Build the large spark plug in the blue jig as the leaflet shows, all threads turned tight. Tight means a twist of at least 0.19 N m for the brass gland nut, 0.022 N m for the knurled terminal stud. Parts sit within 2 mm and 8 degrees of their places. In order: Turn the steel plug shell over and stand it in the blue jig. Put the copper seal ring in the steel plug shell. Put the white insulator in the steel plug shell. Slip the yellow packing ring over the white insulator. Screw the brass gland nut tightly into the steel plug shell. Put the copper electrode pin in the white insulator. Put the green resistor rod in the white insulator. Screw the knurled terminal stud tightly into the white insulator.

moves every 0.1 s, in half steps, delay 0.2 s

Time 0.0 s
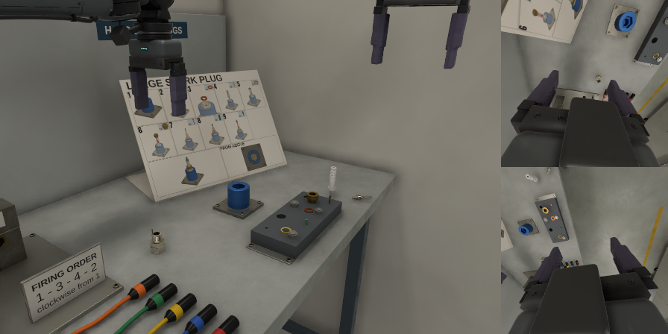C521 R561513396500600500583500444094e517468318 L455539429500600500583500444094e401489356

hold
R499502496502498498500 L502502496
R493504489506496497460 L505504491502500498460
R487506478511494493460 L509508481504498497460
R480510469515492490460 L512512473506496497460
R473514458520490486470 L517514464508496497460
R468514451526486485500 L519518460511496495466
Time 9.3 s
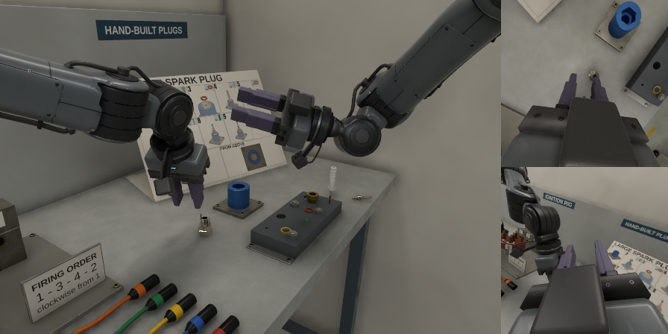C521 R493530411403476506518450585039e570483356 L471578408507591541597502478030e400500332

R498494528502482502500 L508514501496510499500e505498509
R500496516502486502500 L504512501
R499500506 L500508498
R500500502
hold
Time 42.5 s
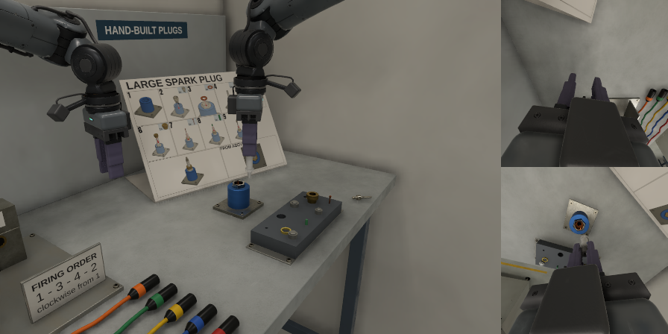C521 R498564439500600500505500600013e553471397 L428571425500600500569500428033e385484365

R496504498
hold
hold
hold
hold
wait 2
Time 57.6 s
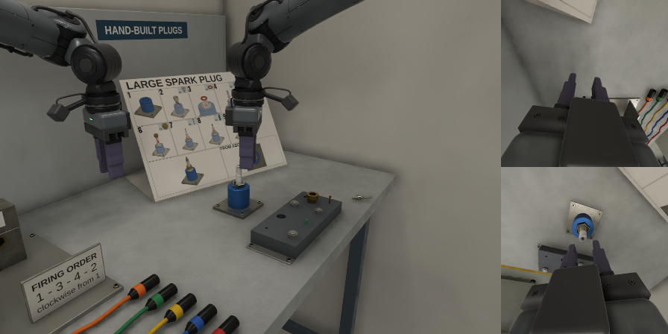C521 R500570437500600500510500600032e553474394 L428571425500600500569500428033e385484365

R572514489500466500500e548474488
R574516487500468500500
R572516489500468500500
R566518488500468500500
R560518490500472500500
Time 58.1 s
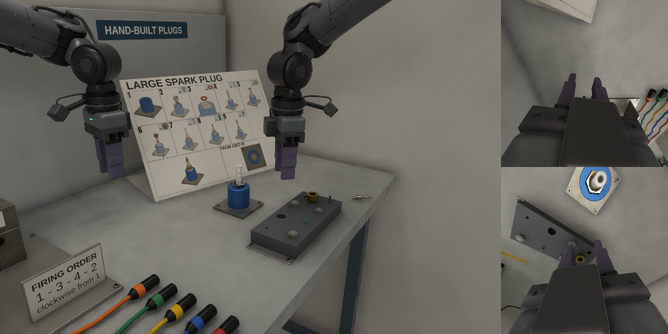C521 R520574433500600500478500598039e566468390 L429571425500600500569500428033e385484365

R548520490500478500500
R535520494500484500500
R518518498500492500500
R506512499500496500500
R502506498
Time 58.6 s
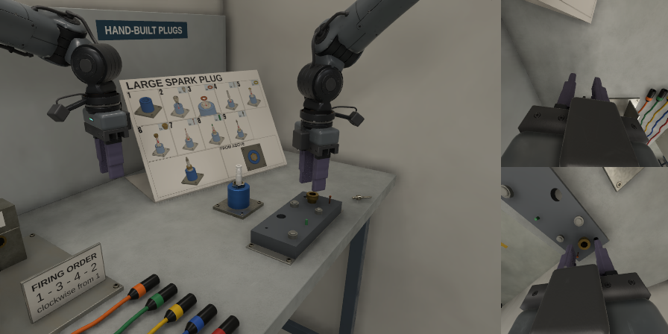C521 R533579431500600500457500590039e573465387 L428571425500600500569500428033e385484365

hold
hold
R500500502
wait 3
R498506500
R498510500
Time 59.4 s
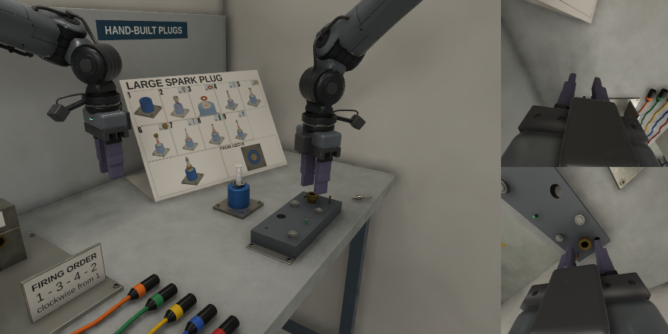C521 R534581431500600500456500590039e572465387 L429571425500600500569500428033e385484365

R498516500
R500520500
R500518500
R500514500
hold
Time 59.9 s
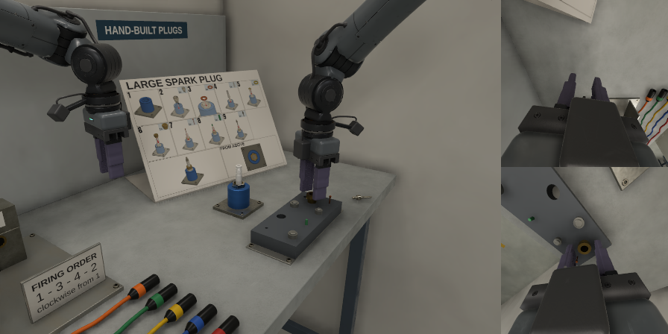C521 R534585431500600500456500590039e570467387 L428571425500600500569500428033e385484365

hold
R500500500500500500481
hold
hold
hold
hold
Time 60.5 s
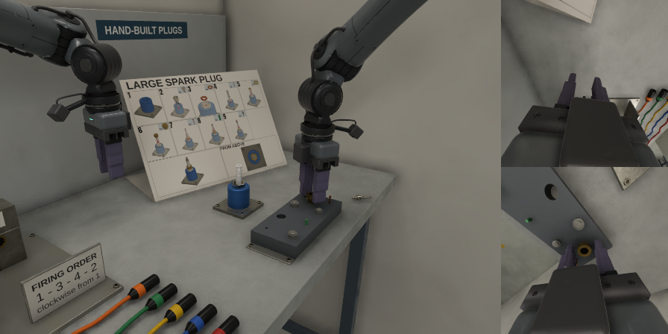C521 R533586431500600500456500590026e569468387 L429571425500600500569500428033e385484365

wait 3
R500492500
R496484499500498500500
R483474504500494500500
R467466506500488500500
R446458509500480500500
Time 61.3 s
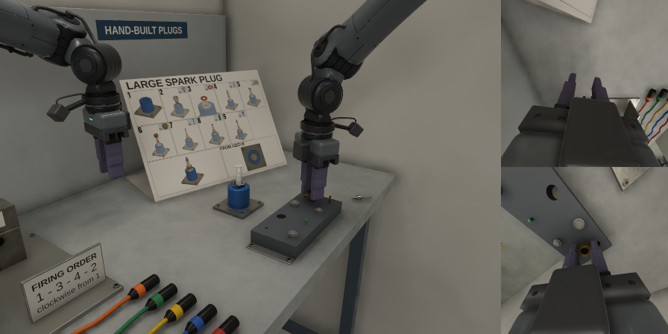C521 R533584431500600500456500590025e570467387 L429571425500600500569500428033e385484365

R428454513500474500500
R413454515500468500500
R405456514500464500500
R407460514500464500500
R413464515500468500500
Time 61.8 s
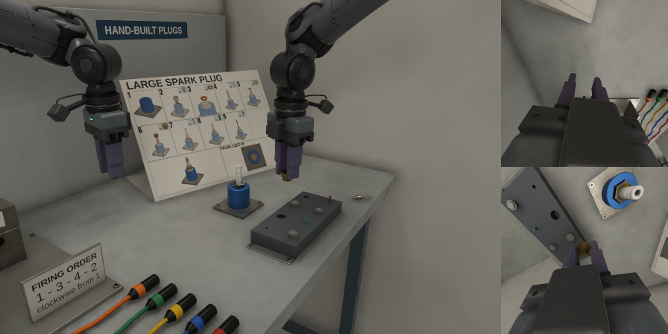C521 R514572434500600500435500576025e563466394 L428571425500600500569500428033e385484365

R428472513498474500500
R444482509498480500500
R465492506500486500500
R484500502
R494502501
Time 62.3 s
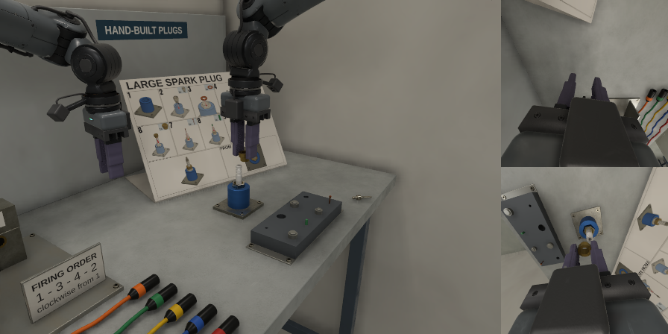C521 R495564437500600499419500558025e553467401 L428571425500600500569500428033e385484365

hold
hold
hold
hold
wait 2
R502502500
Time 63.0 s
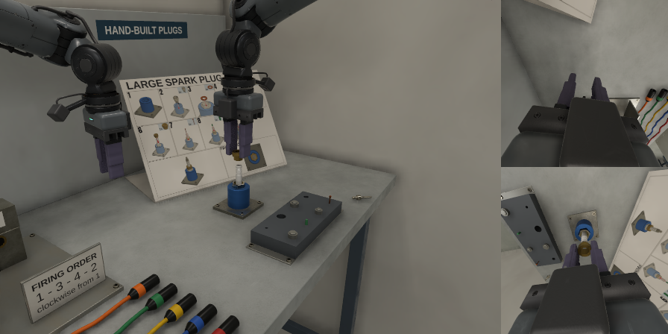C521 R493564438500600500417500556025e551467402 L429571425500600500569500428033e385484365

R502504500
R502506500
R500508500
R500508500
R500510500
R500510500
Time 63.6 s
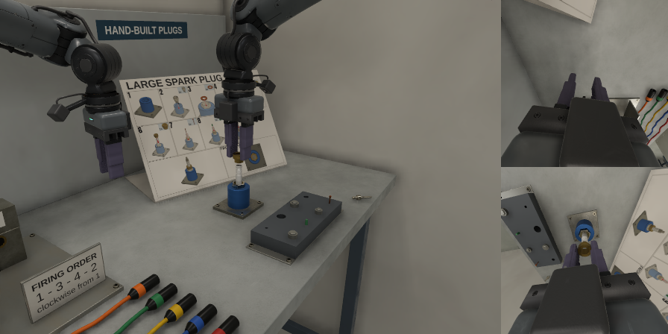C521 R493566438500600500417500556025e551467402 L428571425500600500569500428033e385484365

R500510500500498500500
R502510500
R502510500
R500510498
R500510498
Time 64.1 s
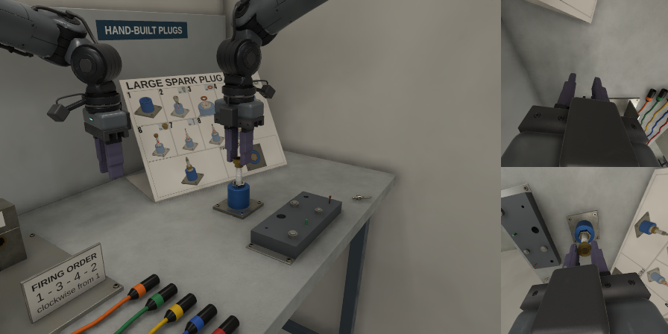C521 R493569438500600500417500556025e550468402 L428571425500600500569500428033e385484365

R500510500
R500510500
R500510500
R500508500
R498508500
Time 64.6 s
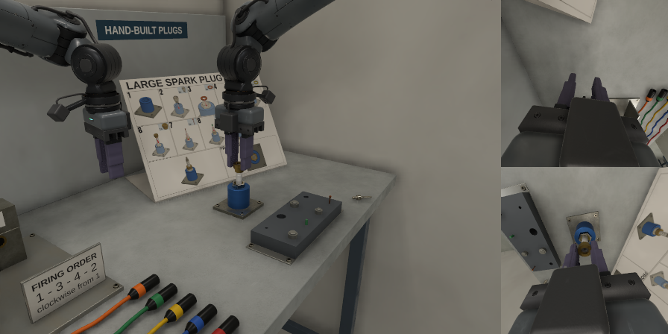C521 R493572438500600500417500556025e549469401 L428571425500600500569500428033e385484365

R498510500
R500510500
R500510502
R500510502
R500510500
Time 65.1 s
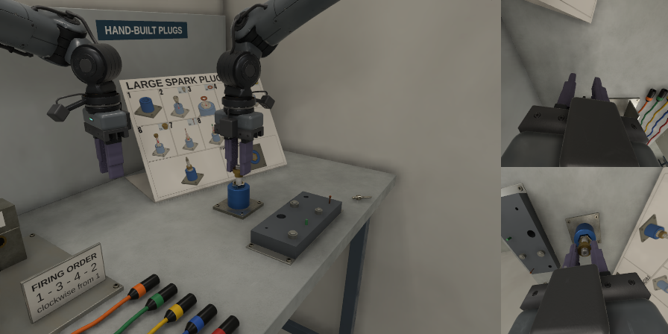C521 R493574438500600500417500556025e548470401 L429571425500600500569500428033e385484365

R500508500
R500508500
R500510500
R500510498
R500510498
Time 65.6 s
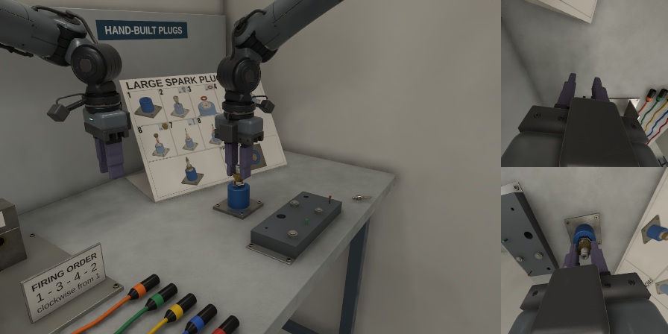C521 R493577438500600500417500556025e546471401 L428571425500600500569500428033e385484365

R500508500
hold
hold
R500504500500520500500
R500504500500542500500
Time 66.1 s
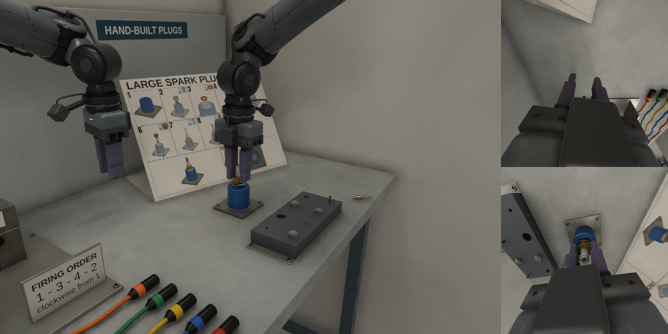C521 R493578438500600500417500556025e546472400 L429571425500600500569500428033e385484365

R500504500500564500500
R500504500500582500500
R500504500500596500500
R500504500500606500500e497520479
R500504500500610500500
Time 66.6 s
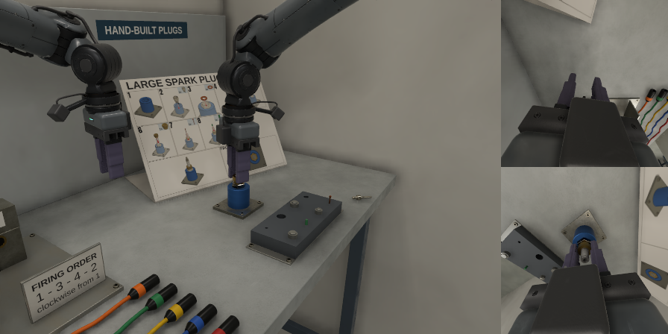C521 R493578438500600500458500591025e546475397 L429571425500600500569500428033e385484365

R500504500500608500500
R500504500500608500500
R500502500500610500500
R500502500500610500500
R500504500500610500500
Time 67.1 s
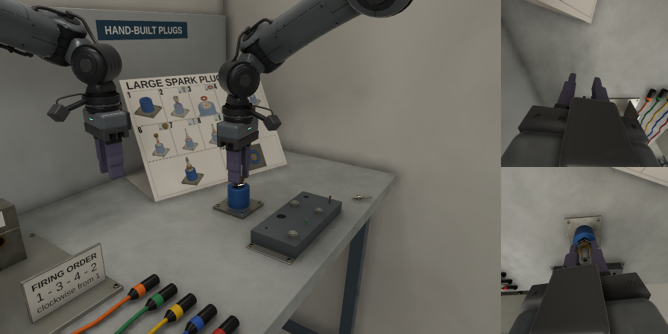C521 R493579438500600500555500583025e544481391 L429571425500600500569500428033e385484365

R500504500500608500500
R500504500500608500500
R500502500500610500500
R500504500500610500500
R500504500500610500500e477524461
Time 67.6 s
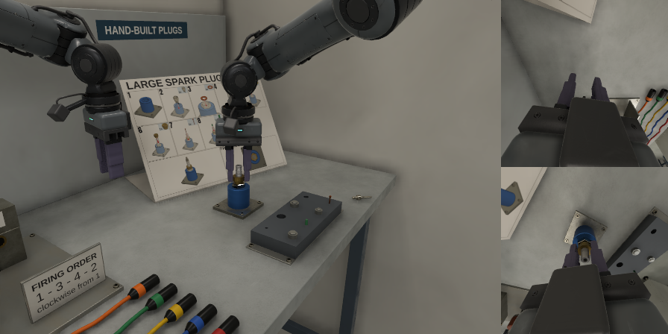C521 R493579438500600500599500485025e539490379 L429571425500600500569500428033e385484365

R500504500500608500500
R500502500500598500500
R500504500502584500510
R500504500502564500500
R500502500500544500500
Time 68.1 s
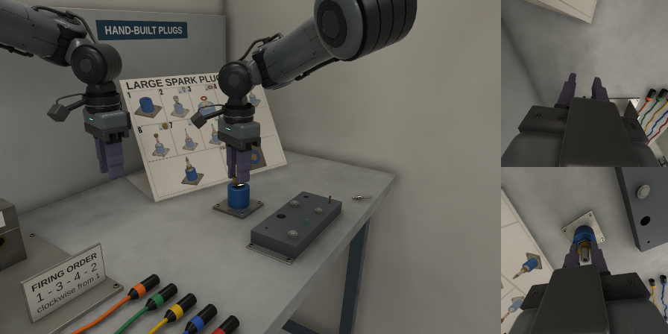C521 R493579438500600500547500412025e532496369 L429571425500600500569500428033e385484365

R500502500500524500500
R502498502500504500500
R502496500500482500500e509494511
R500498500500464500500
R502500502500442500500
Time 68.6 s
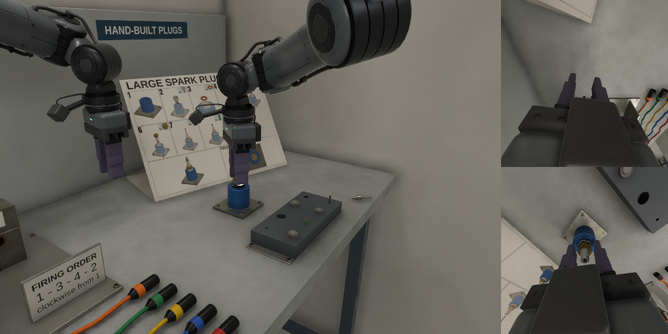C521 R493579438500600500530500405035e530497366 L429571425500600500569500428033e385484365

R500500500500422502500
R500498500500410502500
R500500500500404500500
R500500502500400500500e528474546
R500500500500400500500
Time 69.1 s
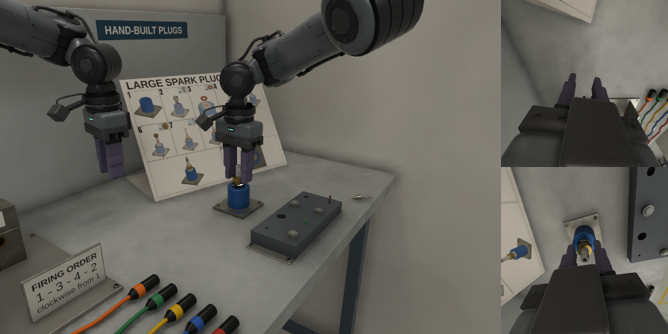C521 R493578438500600500584500445035e536493373 L429571425500600500569500428033e385484365

R502500500500400500500
R500500498498400500500
R500500500498400500500
R500500502500400500500
R500500500500400500500
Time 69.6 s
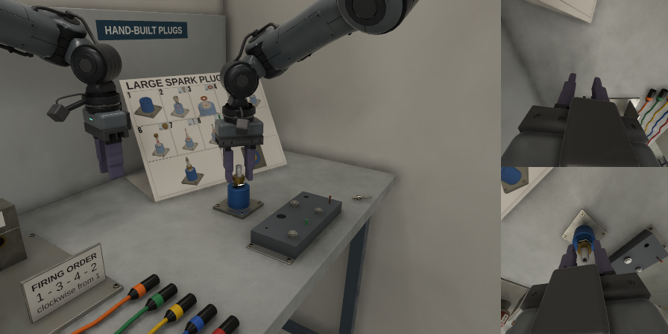C521 R493579438500600500592500538035e542486384 L428571425500600500569500428033e385484365

R500498500500398500500
R498498500500400500500
R500500500500400500500
R500500500500400500500
R500500502500400500500
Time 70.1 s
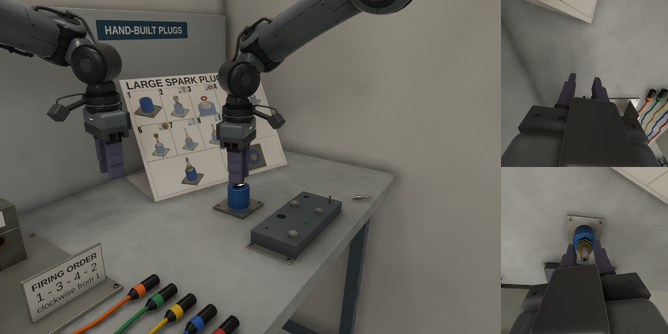C521 R493579438500600500512500599035e545479393 L428571425500600500569500428033e385484365

R500500500500400500500
R500500500500398500500
R500500500500398500500
R500500500500400500500
R500500500500400500500
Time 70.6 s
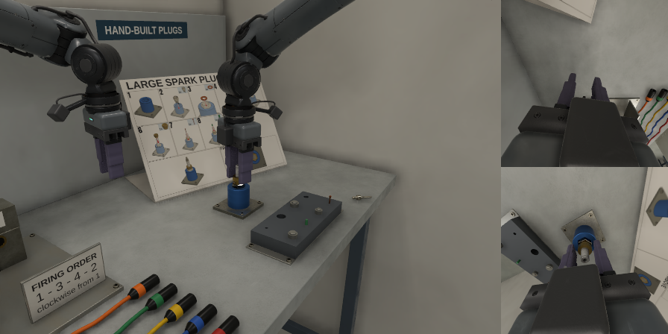C521 R493579438500600500431500572035e546474398 L429571425500600500569500428033e385484365

R500500500500400500500
R500500500500410500500
R500500500500422500485
R500498500500442500500
R498498500500462500500
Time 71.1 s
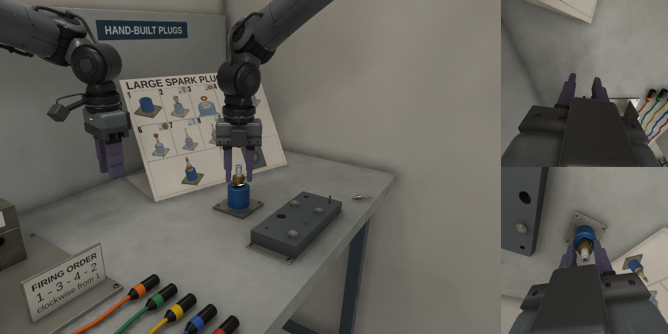C521 R493579438500600500400500490035e545468404 L429571425500600500569500428033e385484365

R500500500500480500500
hold
R500500500
hold
hold
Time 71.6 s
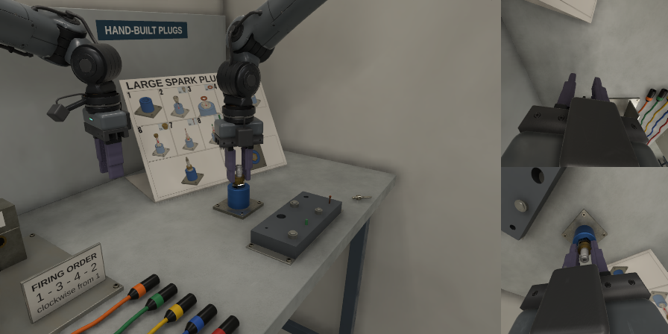C521 R493579438500600500406500465025e545465406 L428571425500600500569500428033e385484365

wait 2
R500500500500518500500e498498502
R500500500500540500500
R500500500500560500500
R500500500500576500500
R500500500500590500500
R500500500500598500500
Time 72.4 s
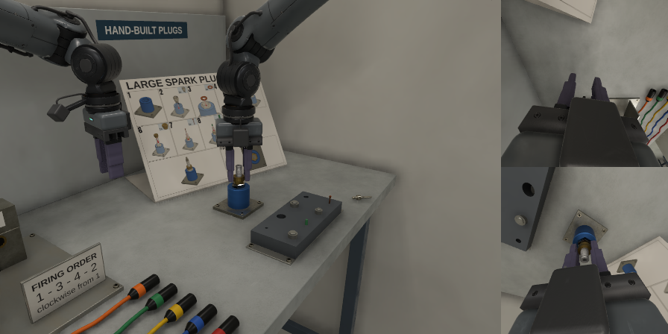C521 R493579438500600500400500493025e545467405 L428571425500600500569500428033e385484365

R500500500500600500500
R500500500500602500500
R500500500500602500500
R500500500500600502500
R500500500500600502500
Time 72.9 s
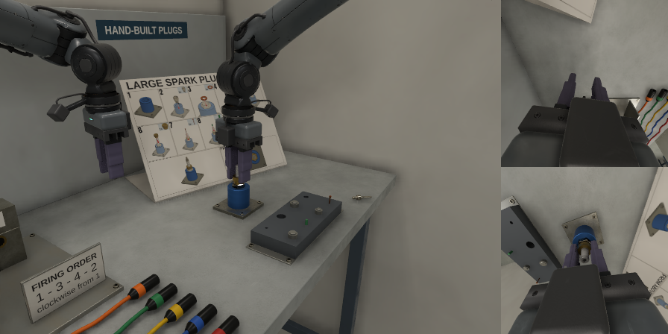C521 R493579438500600500442500581025e546474398 L428571425500600500569500428033e385484365

R500500500500602500500
R500500500500600500500
R500500500500600500500
R500500500500600500500
R500502500500600500500
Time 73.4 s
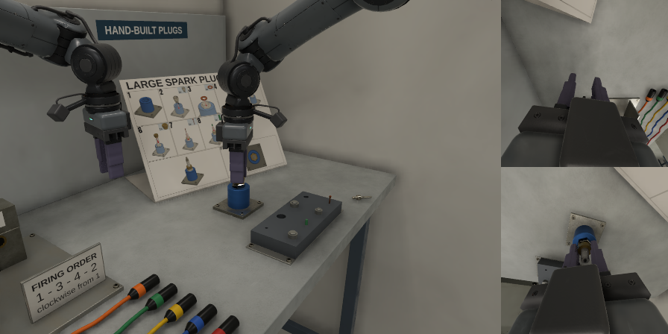C521 R493579438500600500524500597025e545479392 L428571425500600500569500428033e385484365

R500502500500602500500
R500500500500602500500e489520476
R500500500500600502500
R500500500500600502500
R500500500500602500500
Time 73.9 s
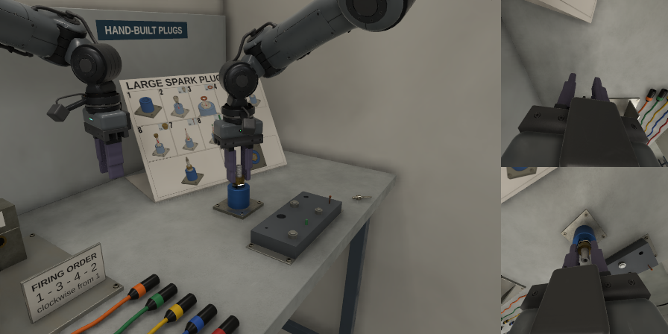C521 R493579438500600500594500535025e542486385 L428571425500600500569500428033e385484365

R500500500500602500500
R500500500500600500500
R500500500500598500500
R500500500500590500500
R500500500500578500510
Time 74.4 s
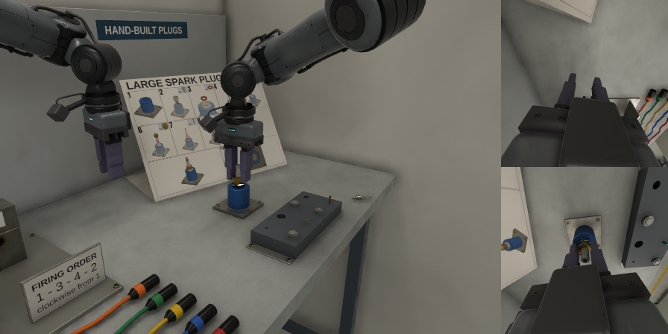C521 R493579438500600500576500435025e535494372 L428571425500600500569500428033e385484365

R500500500500558500500 L500500500
R500500500500538500500e491504491
R500500500500518500500
R500500500500502500500
R500500500500482500500
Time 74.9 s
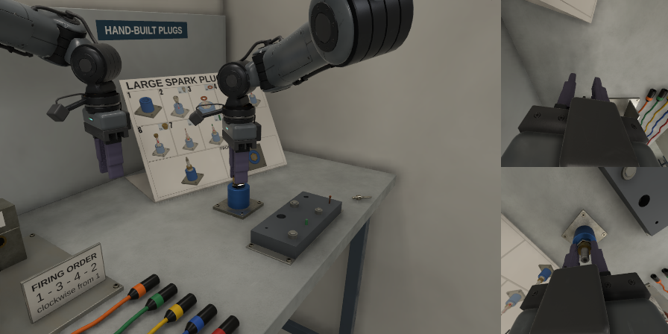C521 R493579438500600500530500405025e531496367 L428571425500600500569500428033e385484365

R500500502500462500500
R500500502500440500500
R500500500500422500500
R500500500500410500500
R500500500498404500500
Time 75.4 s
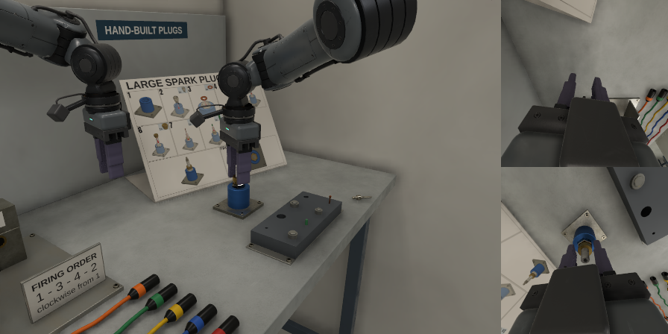C521 R493579438500600500553500415035e533495370 L428571425500600500569500428033e385484365

R500500500498400500500
R500500500500400502500e527472542
R500500500500400502500
R502498500500400500500
R498498500500400500500
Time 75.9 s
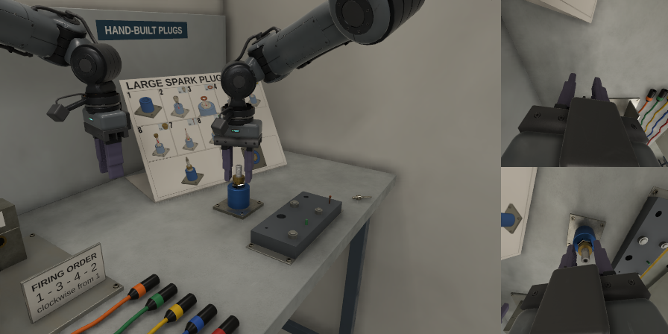C521 R493579438500600500600500491035e540489381 L428571425500600500569500428033e385484365

R498500500500400500500
R500500500500400500500
R500500500498400500500
R500500500498400500500
R500500502500400500500
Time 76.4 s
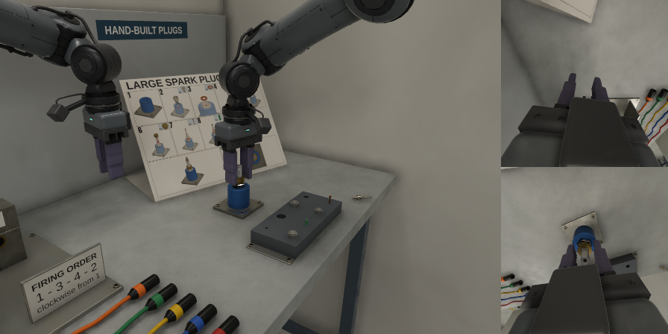C521 R493579438500600500556500583035e544481391 L428571425500600500569500428033e385484365

R500500500500400500500
R500500500500398500500
R500498500500398500500
R500498500500400500500
R500500500500400502500
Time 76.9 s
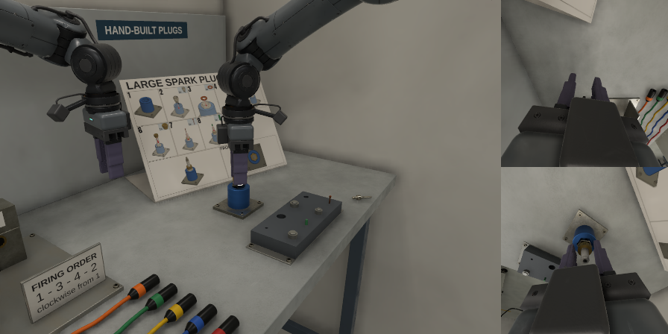C521 R493579438500600500473500596035e545476396 L428571425500600500569500428033e385484365

R500500500500400500500
R500500500500400500500
R498500500500400500500
R500500500500410500500
R500500500500422500485
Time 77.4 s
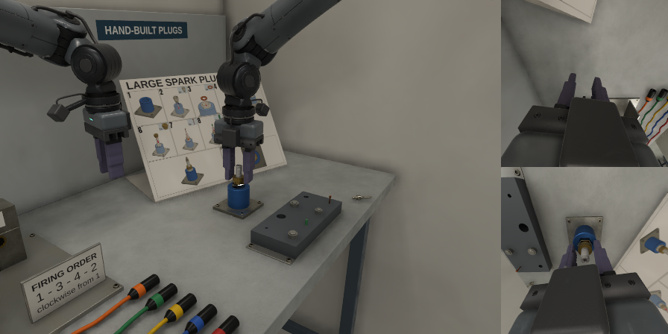C521 R493579438500600500405500532035e545470402 L428571425500600500569500428033e385484365

R500500500500442500500
R500500500500462500500
R500500500500480500500
hold
hold
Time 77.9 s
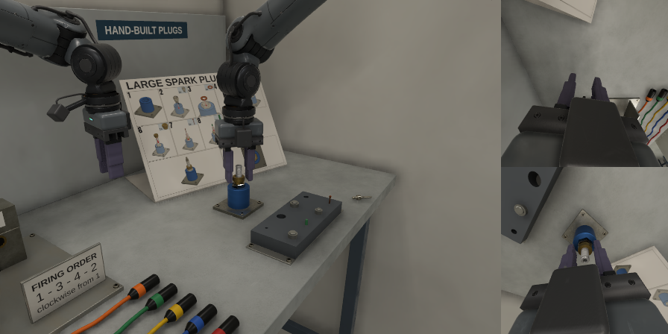C521 R493579438500600500406500467035e544465406 L428571425500600500569500428033e385484365

hold
hold
hold
hold
R500500500500518500500
R500500500500540500500
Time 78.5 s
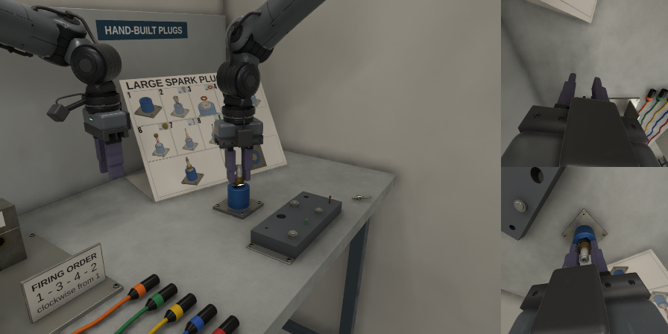C521 R493579438500600500406500466025e544465406 L428571425500600500569500428033e385484365

R500500500500560500500
R500500500500576500500
R500500500500590500500
R500500500500598500500e504518484
R500500500500600500500
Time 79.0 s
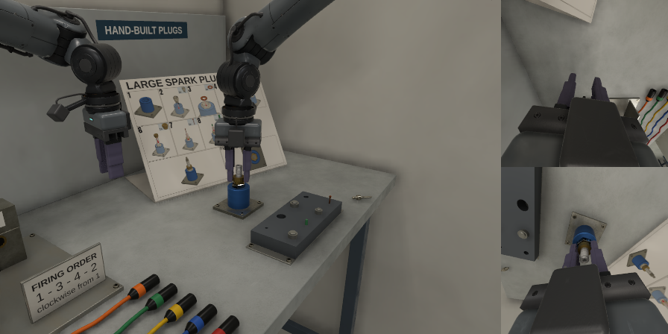C521 R493579438500600500402500517025e545468404 L428571425500600500569500428033e385484365

R500500500500600500500
R500500500500600500500
R500500500500602502500
R500500500500602502500
R500500500500600500500
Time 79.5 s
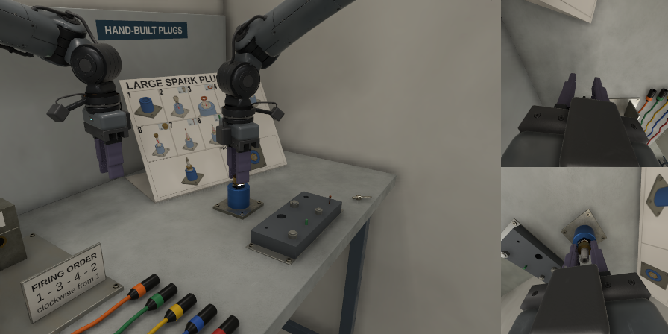C521 R493579438500600500458500591025e545474398 L428571425500600500569500428033e385484365

R500500500500600500500
R500500500500602500500
R500500502500600500500
R500500502500600500500
R500500502500602500500
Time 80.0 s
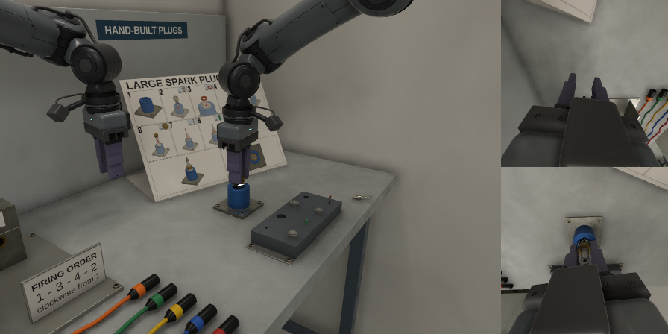C521 R493579438500600500551500586025e545481391 L428571425500600500569500428033e385484365

R500500502500602500500
R500500502500600500500
R500500502500600500500
R500500502502600500500e486520468
R500500500502602500500
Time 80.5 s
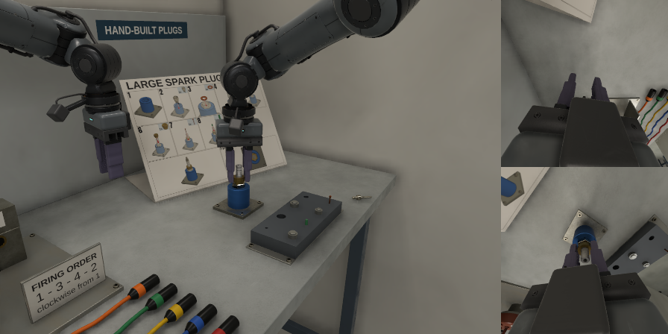C521 R493579438500600499600500497025e540489381 L428571425500600500569500428033e385484365

R500500500500602500500
R500500500500598500500
R500500500500588500500
R500500500500578500510
R500500500500558500500
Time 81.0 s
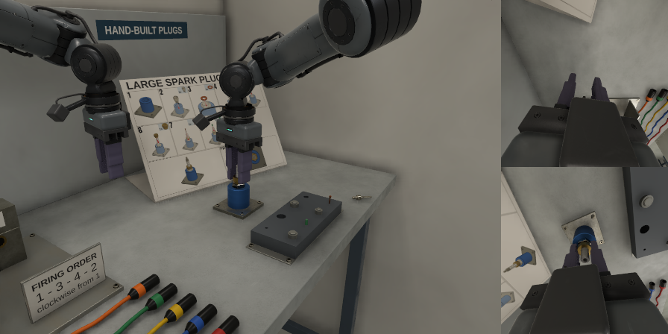C521 R493579438500600500563500422025e535494373 L428571425500600500569500428033e385484365

R500500500500538500500
R500500500500520500500
R500500500500502500500e503498504
R500500502500482500500
R500500502500462500500
